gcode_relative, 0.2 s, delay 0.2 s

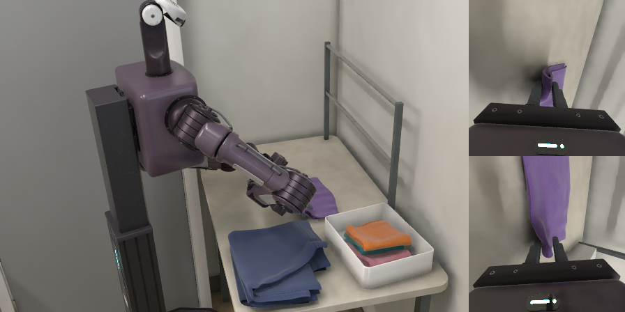R 459 -127 33, 72 -13 -68, 67 -13 73, 24. L 513 66 32, 72 -13 -68, 67 -12 73, 20. Base. Camera -344 -1450 1081, 34 81 -47, 91 -42 -7

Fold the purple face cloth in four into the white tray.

T1 G91 G1 X-5.5 Y1.8 Z1.2 A0.0 B0.0 C0.0 S28.2
T2 G91 G1 X-5.2 Y1.1 Z1.2 A0.0 B0.0 C0.0 S27.8
